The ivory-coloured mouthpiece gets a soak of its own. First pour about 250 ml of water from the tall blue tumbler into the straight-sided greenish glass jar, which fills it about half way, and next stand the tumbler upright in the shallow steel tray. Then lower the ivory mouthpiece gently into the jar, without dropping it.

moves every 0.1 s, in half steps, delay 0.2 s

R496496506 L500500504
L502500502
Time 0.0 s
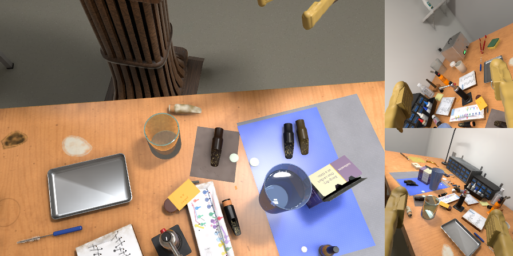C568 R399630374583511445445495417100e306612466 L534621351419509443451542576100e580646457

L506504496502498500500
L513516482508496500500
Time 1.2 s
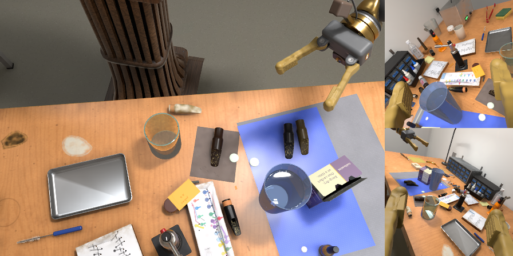C568 R399630374583511445445495417100e305612466 L547647325429531436439518577100e581637441

L538602431528484497500
L536596437526484497500
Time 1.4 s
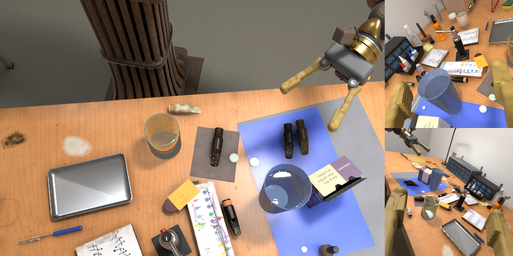C568 R399630374583511445445495417100e305612466 L550656318433537436435512575100e581636435

L532584445522486497500
L523562461516488497500
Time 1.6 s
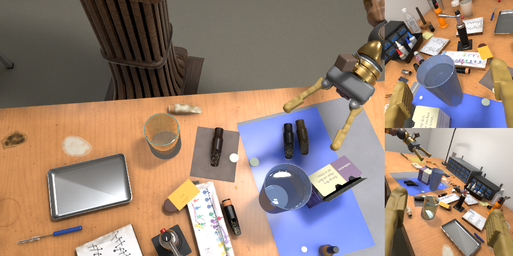C568 R399630374583511445445495417100e305612466 L554665312436543437432506573100e579634428

L515540475510492498500
L508518490
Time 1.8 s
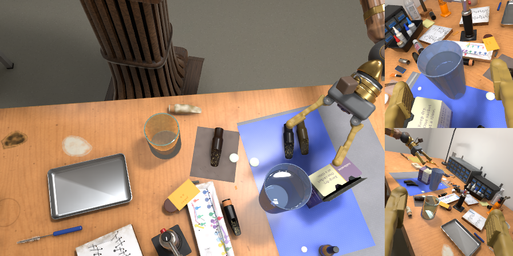C568 R399630374583511445445495417100e305612466 L556672307438548437429502571100e577633421

hold
hold
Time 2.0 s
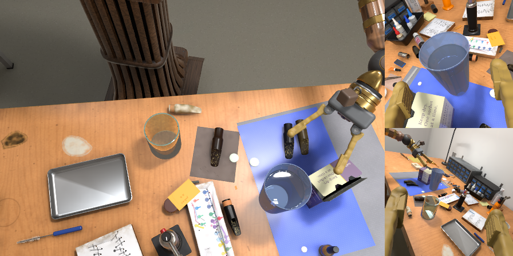C568 R399630374583511445445495417100e305612466 L557676304440550437428500569100e576633416

hold
L498496506
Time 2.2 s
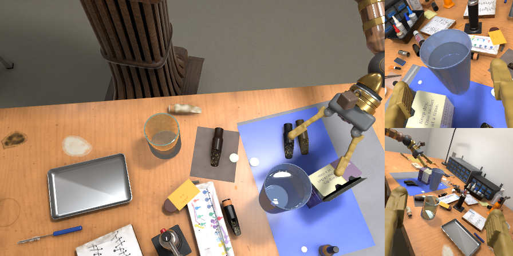C568 R399630374583511445445495417100e305612466 L558676304440550437428500569100e575633415

hold
L496500504
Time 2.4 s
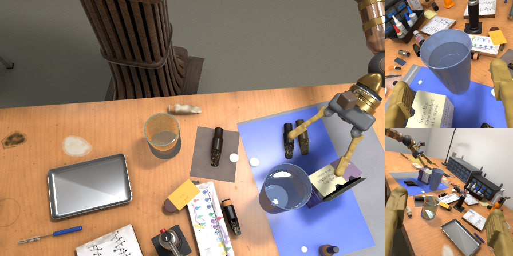C568 R399629374583511445445495417100e305612466 L558676304440550437428500569100e575633415

L494504502
L488516492
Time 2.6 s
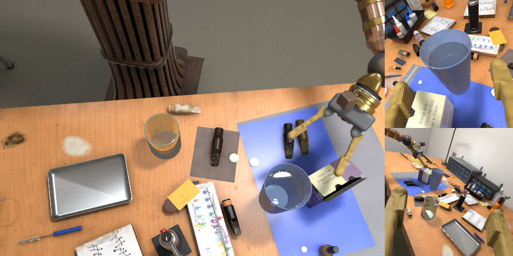C568 R399630374583511445445495417100e305612466 L558676304440550437428500569100e575633415

L479532483
L471544473
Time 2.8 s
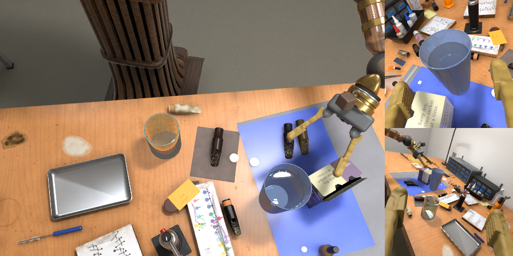C568 R399630374583511445445495417100e305612466 L557677304440550437428500569100e575633415

L467550469
L467546471
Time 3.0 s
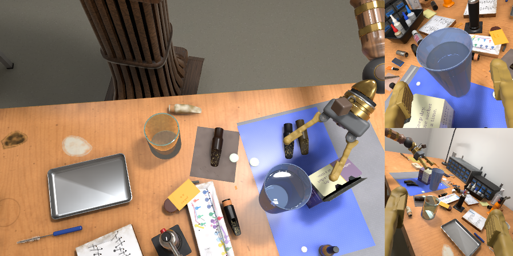C568 R399629374583511445445495417100e305612466 L555680302440550437428500569100e574633413

L469540473
L471532477
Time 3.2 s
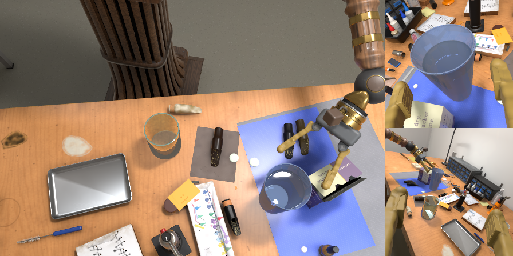C568 R399630374583511445445495417100e305612466 L552685298440550437428500569100e572634409

L473526479502500500500
L475524481
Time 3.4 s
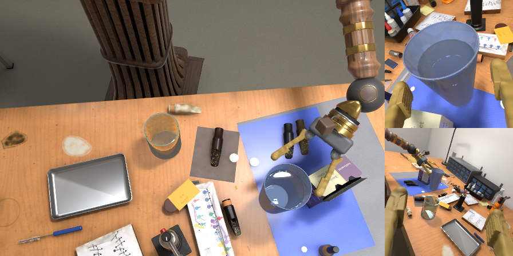C568 R399630374583511445445495417100e305612466 L550689296440550437428500569100e570635405

L477520483
L482516489
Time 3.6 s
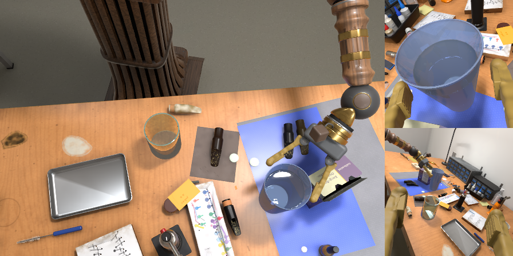C568 R399630374583511445445495417100e305612466 L548691293440550438428500569100e568636402

L488510494
L492504500
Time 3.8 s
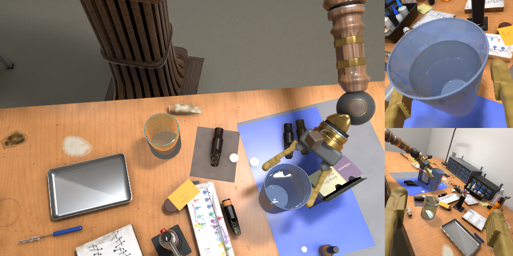C568 R399630374583511445445495417100e305612466 L546693291440550438428499569100e566637399

hold
hold
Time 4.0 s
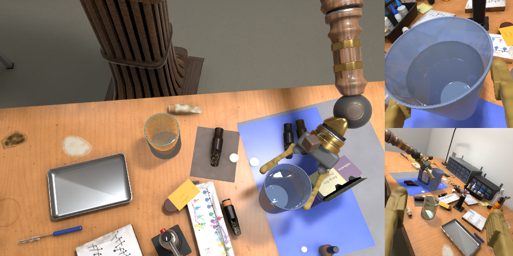C568 R399630374583511445445495417100e305612466 L545694290440550438428499569100e565638398

L498496506500500500473
hold
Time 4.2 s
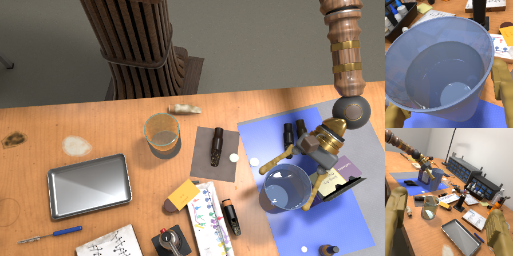C568 R399630374583511445445495417100e305612466 L544694290440550438428500569100e565638398

hold
hold
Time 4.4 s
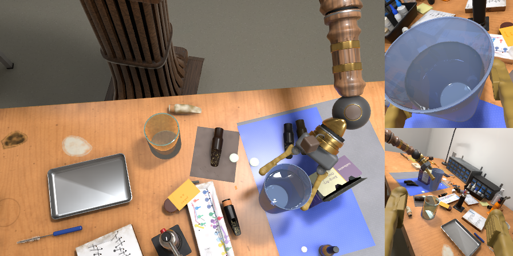C568 R399630374583511445445495417100e305612466 L544694290440550438428500569091e565638398

hold
hold
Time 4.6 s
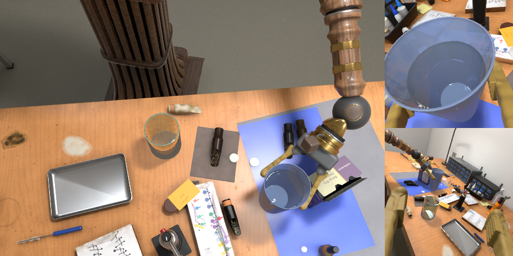C568 R399630374583511445445495417100e305612466 L544694290440550438428499569088e565638398

hold
hold
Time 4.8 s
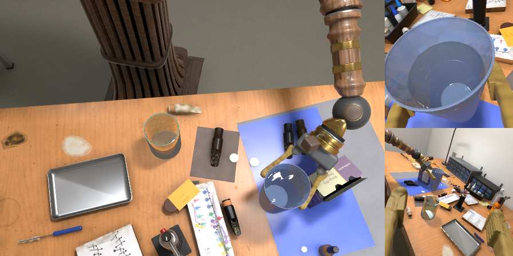C568 R399630374583511445445495417100e305612466 L544694290440550438428500569087e565638398

hold
L500496510
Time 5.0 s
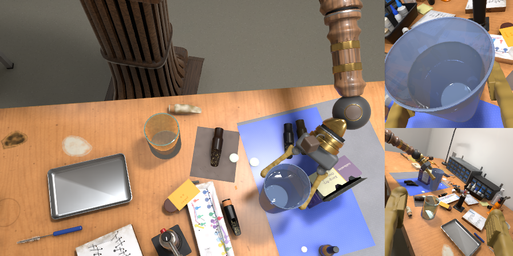C568 R399630374583511445445495417100e305612466 L544694290440550438428500569086e565638398

hold
hold
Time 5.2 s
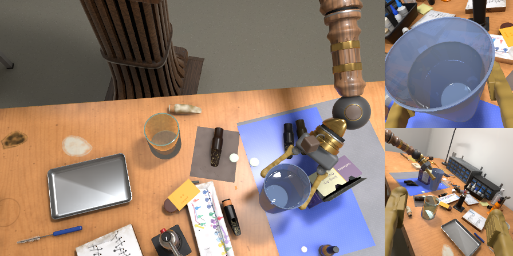C568 R399630374583511445445495417100e305612466 L544694290440550438428500569086e565638398

hold
L498494508
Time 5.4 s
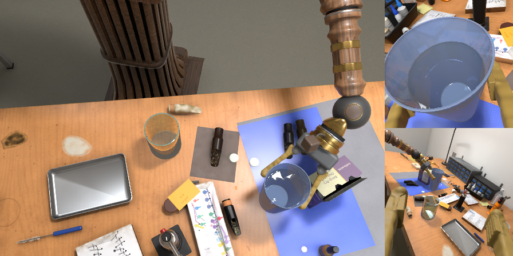C568 R399630374583511445445495417100e305612466 L544694290440550438428500569086e565638398

L498488508
L498474508
